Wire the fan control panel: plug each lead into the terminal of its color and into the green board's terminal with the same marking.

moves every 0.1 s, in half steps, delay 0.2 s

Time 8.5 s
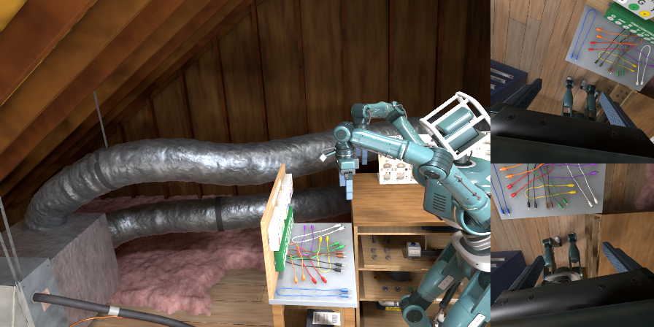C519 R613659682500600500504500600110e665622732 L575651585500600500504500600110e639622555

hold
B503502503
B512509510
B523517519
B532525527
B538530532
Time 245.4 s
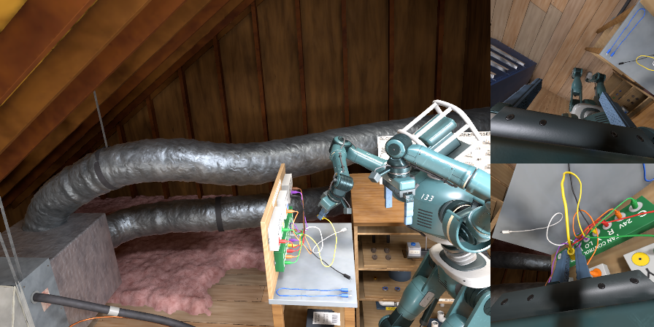C519 R559707648460583538431500427012e594648700 L602651533500600500486500599110e657626491

R424494458500462502500
R423502472500462502500
R429506485500466504500
R440506498500470504500
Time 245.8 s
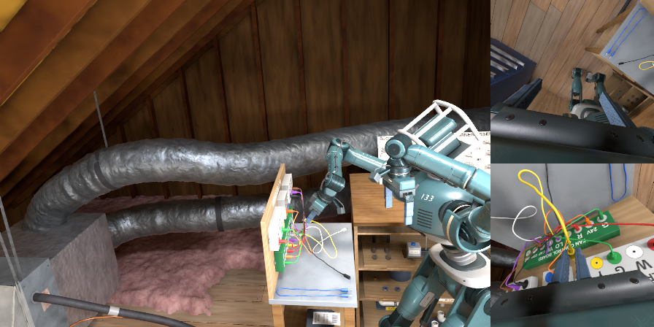C519 R544704637451583526455500411012e590648694 L602651533500600500486500599110e657626491

R455504505500478502500
R471504505500486502500
R486502503500492500500
R494502501500496500500
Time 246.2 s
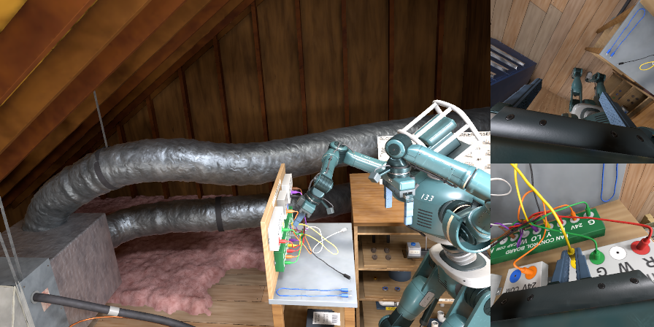C519 R531705635445582514475500403012e590652696 L602651533500600500486500599110e657626491

R496500502
hold
hold
hold
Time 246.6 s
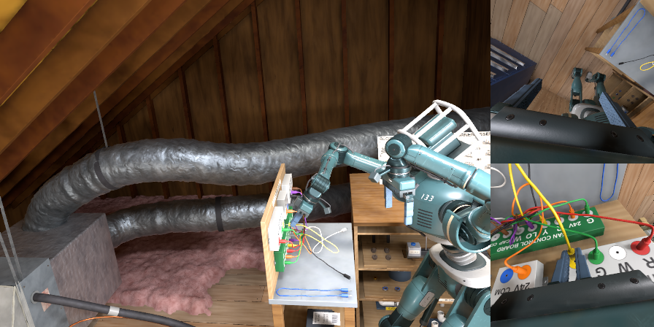C519 R529706636444582512479500402012e590653697 L602651533500600500486500599110e657626491

hold
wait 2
R496500502
R492500501
R490500503
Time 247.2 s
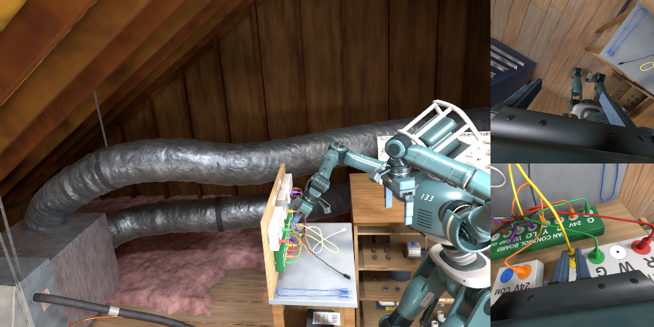C519 R529705636444582512479500402012e590653697 L602651533500600500486500599110e657626491

R490500501
R490500503
R490500503
R488500503
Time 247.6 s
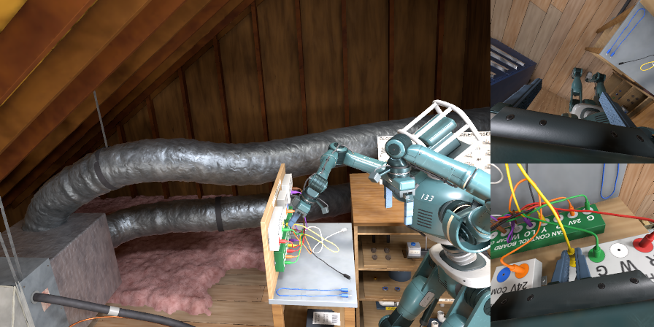C519 R526705636444582512479500402012e590653696 L602651533500600500486500599110e657626491

R486500503
R483500504
R483500504
R479500504
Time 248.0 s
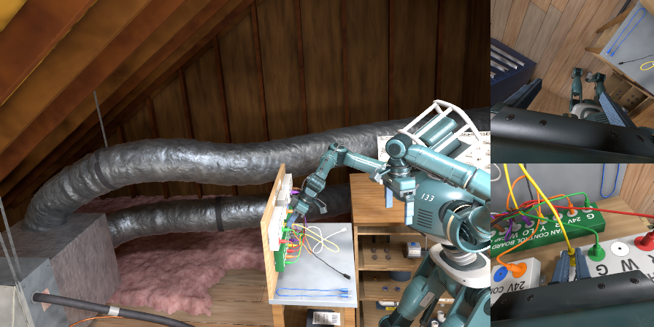C519 R525705636445583512479500402012e589654696 L602651533499600500486500599110e657626491

R477500506
R473500507
R469500507
R471500507
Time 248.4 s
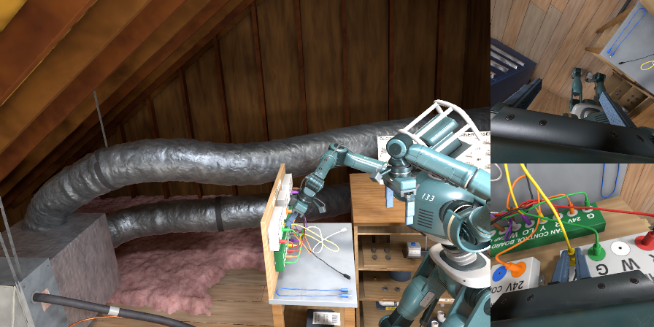C519 R524705637446583512480500402012e589654695 L603651533499600500486500599110e657626491

R467500507
R463500508
R494504499500500500500
hold
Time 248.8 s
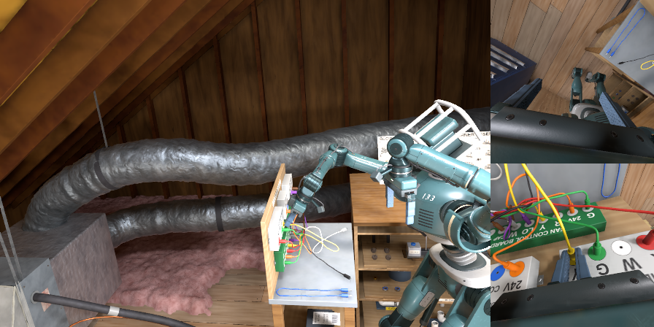C519 R523705637447584512480501402013e588654695 L603651533499600500486500599110e657626491

hold
hold
hold
hold
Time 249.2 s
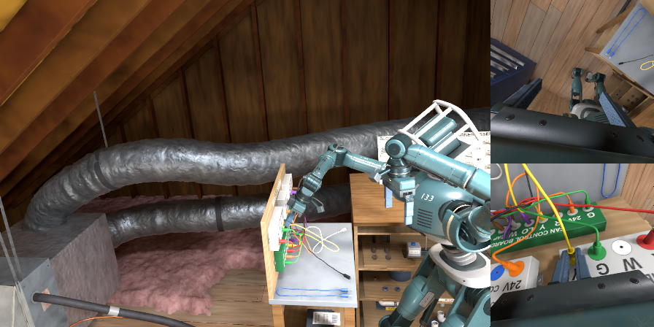C519 R523705637448584512480501402012e588654695 L602651533499600500486500599110e657626491

R500504498
R502504498
hold
hold
R500500500500500500500
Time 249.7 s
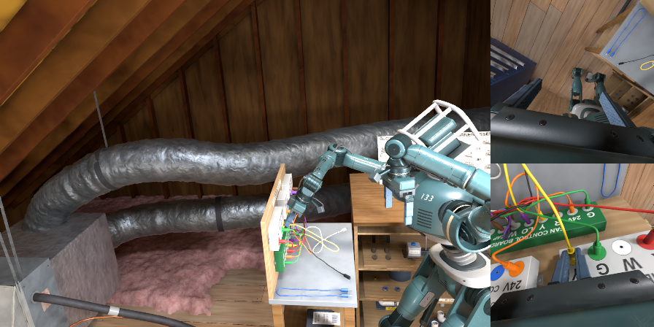C519 R523705637447584512480501402012e588654695 L602651533500600500486500599110e657626491

hold
hold
hold
R500500500500500500513
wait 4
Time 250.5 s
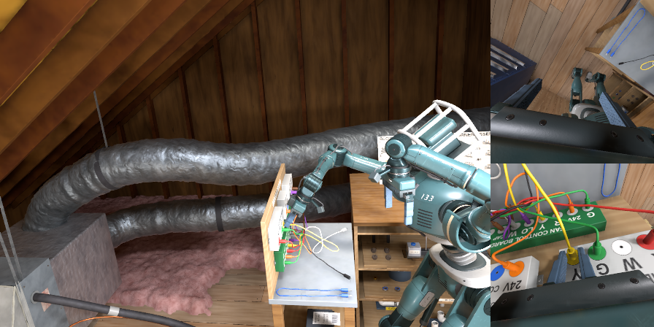C519 R523705637447584512480501402025e588654695 L602651533500600500486500599110e657626491

R508496499500502498500
R517490496499502494500
R533478487497506488500
R552470483496510481500
R571474475492514477500
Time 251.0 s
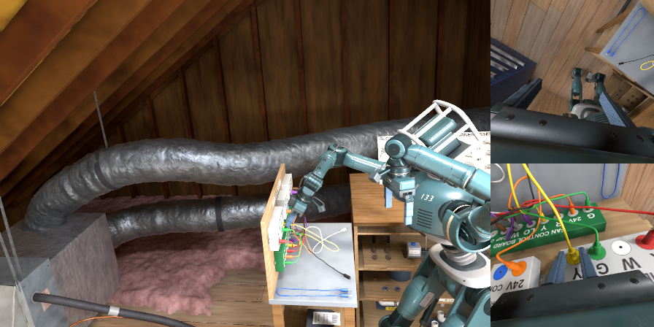C519 R525704637449585512479501402025e589654695 L602651533500600500486500599110e657626491

R584486469491518471500
R590500465489520467500e498488484
R590514463487520467500e495496487
R586530463485520468500e493508493
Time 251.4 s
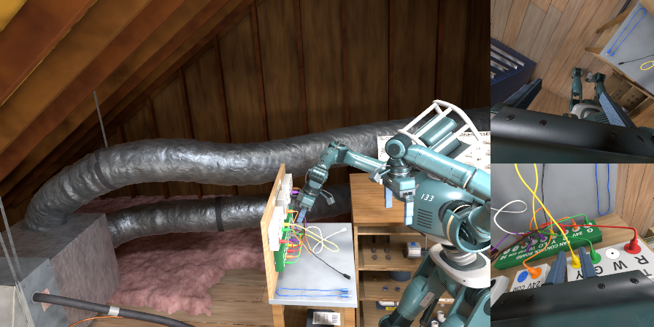C519 R539699632465593512469500405025e589651693 L602651533500600500486500599110e657626491

R582540464485520468500
R578552466485520468500
R572560467483520470500
R565568471481520470500
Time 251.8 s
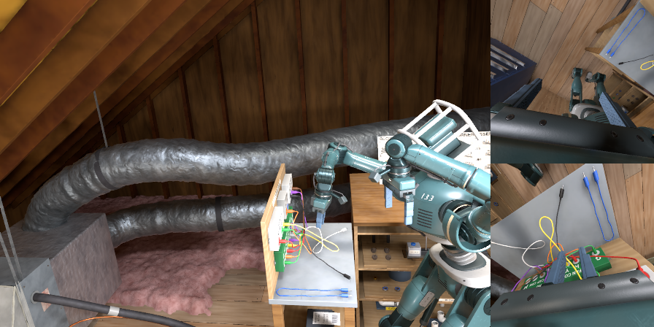C519 R558705624489599506455500411025e587652691 L602651533500600500486500599110e657626491

R557574474481520472500e494546515
R549580477479520472500e498552520
R540584482479520474500e501562526
R529590489478520476500e505568529
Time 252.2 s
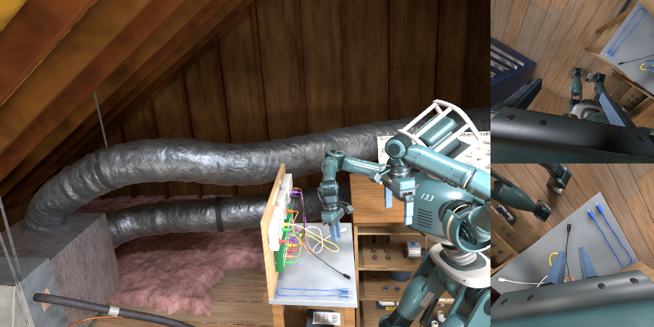C519 R572719617511599493441500419025e585661693 L602651533500600500486500599110e657626491

R521594492476520475500e509572529
R510588497474520475500e515570530
R504578500474520477500e521562532
R500556502480516484500
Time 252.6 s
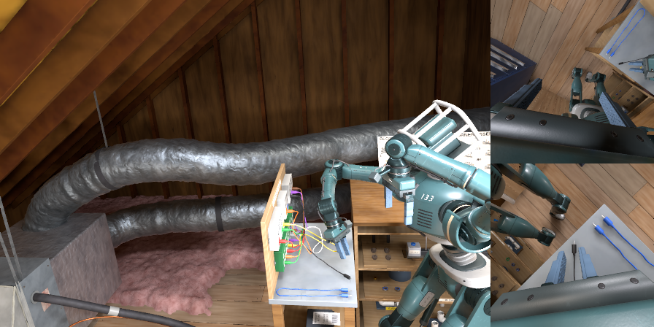C519 R580739614527593474430500429025e586675699 L602651533500600500486500599110e657626491

R498532502487510491500
R498516500492506495500
R500508500496504496500
R500502500498502498500
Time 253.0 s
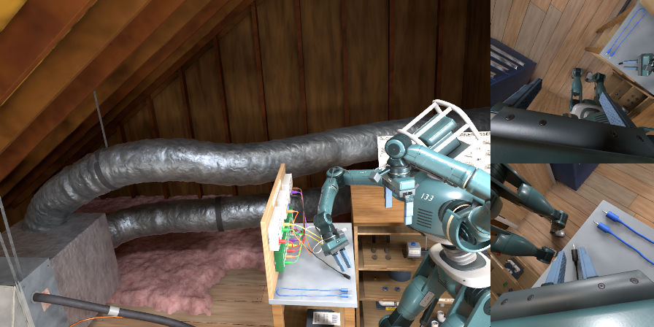C519 R580751614535583457422500437025e590686704 L602651533500600500486500599110e657626491

hold
R500500500
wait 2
R500510498500504500500
R500520498500510502500
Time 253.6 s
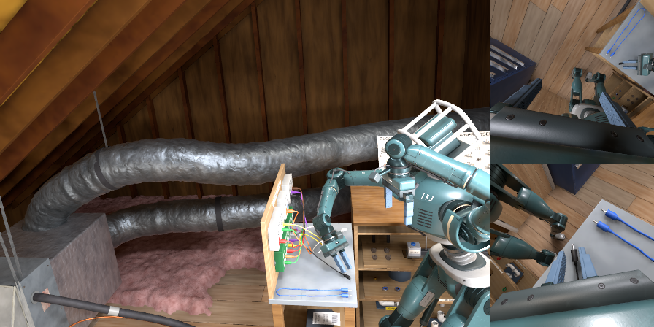C519 R580752614535582454421500439025e591687704 L602651533500600500486500599110e657626491

R500526498
R500526500
R500522500
R500518500
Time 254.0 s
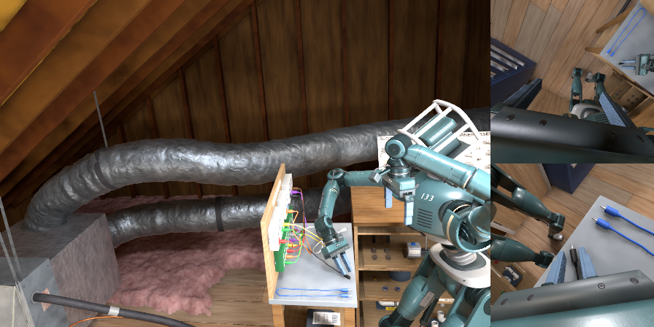C519 R580756614533582453418499442025e591689705 L602651533500600500486500599110e657626491

R498512500
R500506500
R500504500
R500504500500500500475
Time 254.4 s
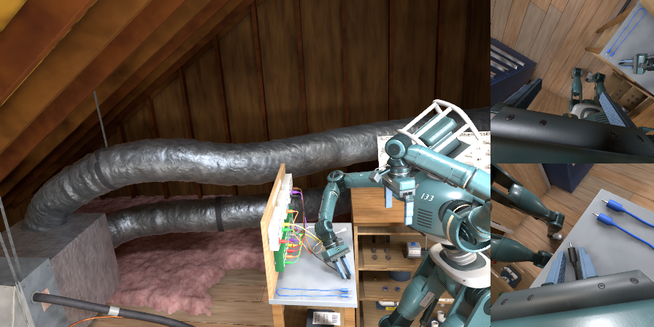C519 R580760614533582453418499442026e591691704 L602651533500600500486500599110e657626491

hold
hold
hold
hold
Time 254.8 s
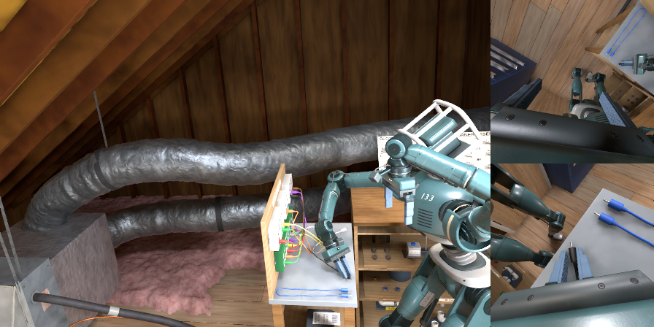C519 R581760614534582453418500442014e591691704 L602651533499600500486500599110e657626491

hold
R498498498500502502500
R498490498500506500500
R500476498500508500500
R502462500500512500500
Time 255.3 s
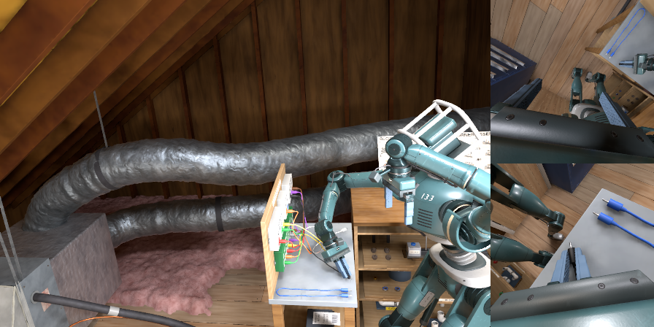C519 R580760614533582453418500443013e591691704 L602651533500600500486500599110e657626491

R506454505500516500500e510472519
R507450509500520500500e515466526
R510450517500524500500
R513458526500528500500
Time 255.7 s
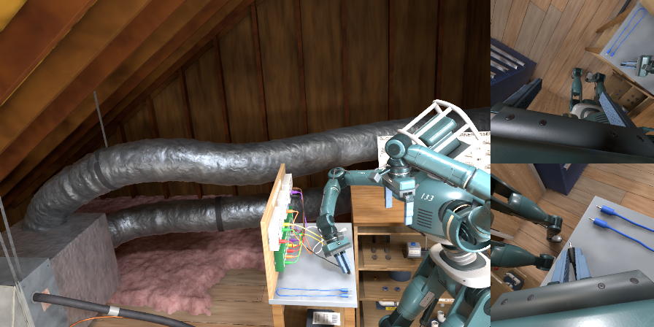C519 R581753614528582450413500450013e593687707 L602651533500600500486500599110e657626491

R514470536500532500500
R513480546500536498500
R511490551500538498500
R508496555500538500500
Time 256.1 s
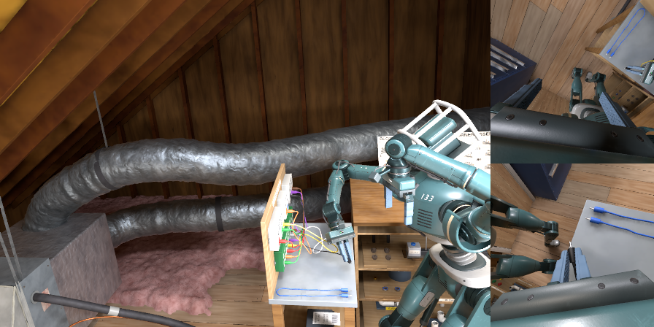C519 R583743619516582445405499470013e600681717 L602651533500600500486500599110e657626491

R504500555500538500500
R502500555500538500500
R500502556500538500500
R501502552502536500500
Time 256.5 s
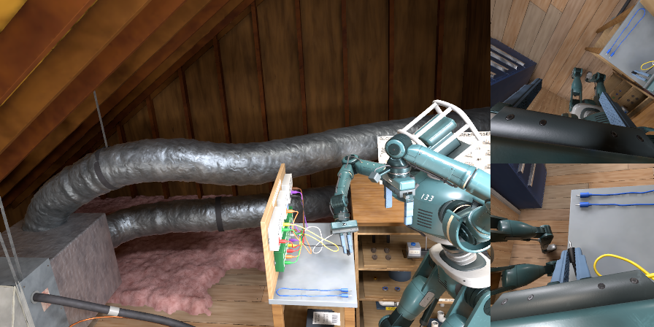C519 R585742631500582442400499499013e615680728 L602651533500600500486500599110e657626491

R500502542502530498500
R499502528500522498500
R499502512500512500500
hold
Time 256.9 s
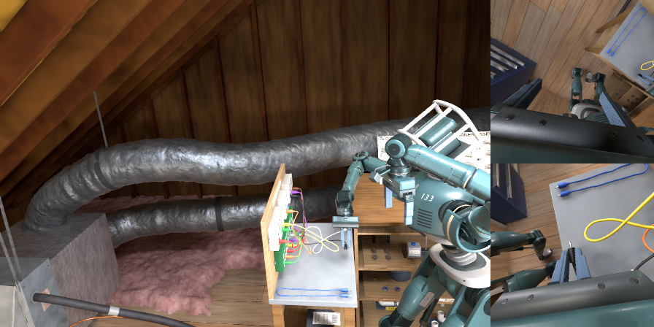C519 R586742641485582445403500525013e630680735 L602651533500600500486500599110e657626491

hold
hold
R500500502
hold
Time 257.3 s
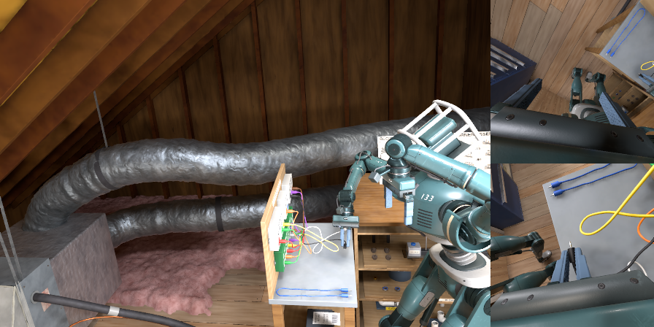C519 R585742643482582446405500531013e632680735 L602651533500600500486500599110e657626491

R497494506500504500500
R492484515500512500500
R488470533500522500500
R483458548500532500500
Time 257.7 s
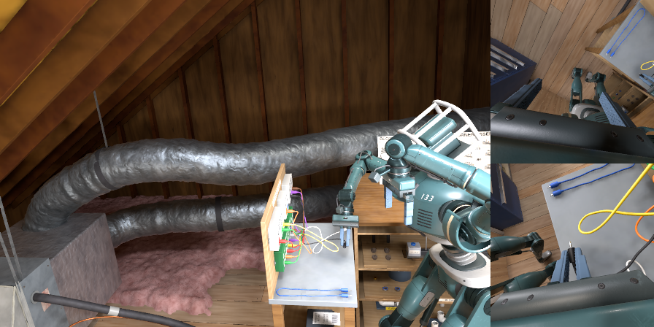C519 R585741644481582446405500533013e633680735 L602651533500600500486500599110e657626491

R478452560500536500500
R477456566500536500500
R475464570498538500500
R472472572500538500500e556510502
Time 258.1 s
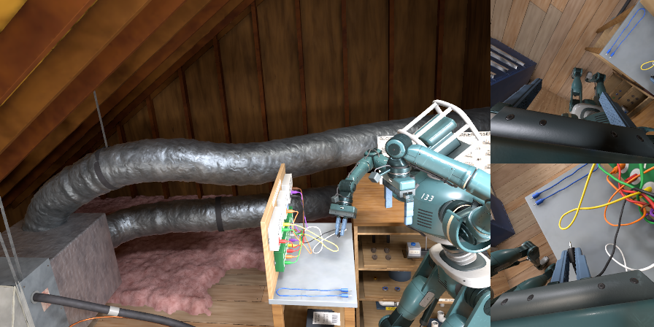C519 R581732655469582452416500554013e644679738 L602651533500600500486500599110e657626491

R472480574500536500500
R470486575500536500500
R468496577500538500500
R466504577500538500500
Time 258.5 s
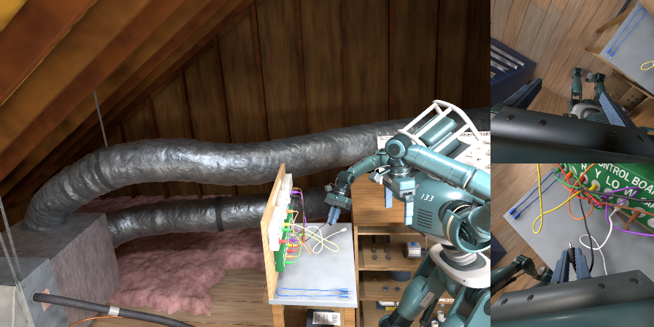C519 R575727670457582462434500575013e655680739 L602651533500600500486500599110e657626491

R466510573500538500500
R464516571502538500500
R463524568502538500500e494506499
R461530566500536500500
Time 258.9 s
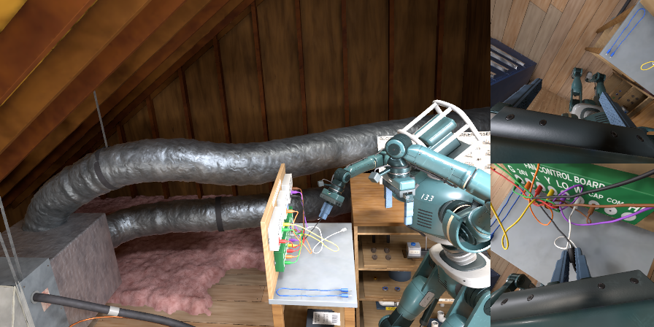C519 R567728687448582476458500591013e660680738 L602651533500600500486500599110e657626491

R457530562500536500500
R456534558500538500500
R453534549500538500500
R449532543500538500500
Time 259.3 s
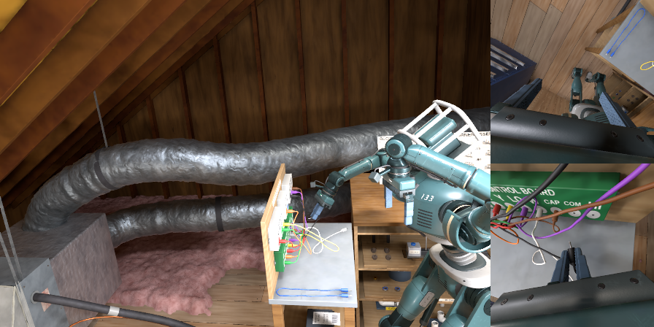C519 R558734701443582491485500599013e657680739 L602651533500600500486500599110e657626491

R452524531502534500500
R460516520502526500500
R471508509500518500500
R483504504500512500500
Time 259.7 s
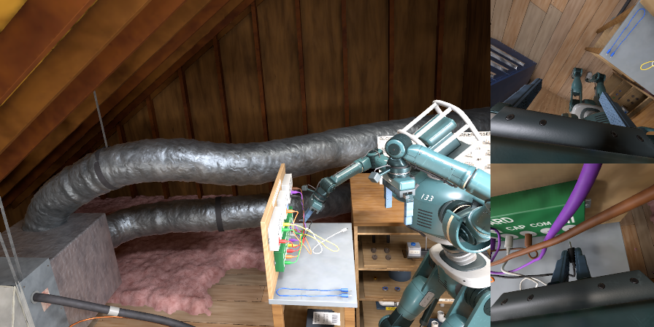C519 R548741709443582507511500599013e646679738 L602651533500600500486500599110e657626491

R490500503500506500500
R494500501500502500500
hold
hold
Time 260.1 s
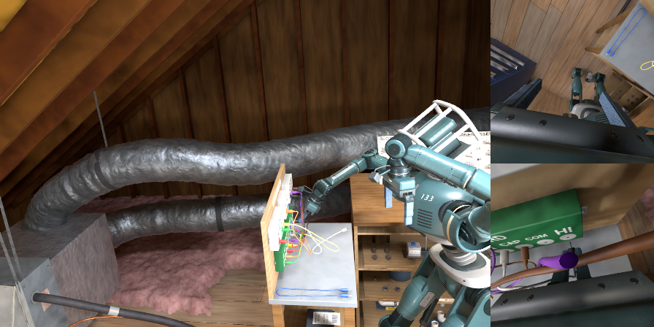C519 R544741710444582511519500598013e640679737 L602651533500600500486500599110e657626491

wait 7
R498500500
R494500499
R490502499
R490502501
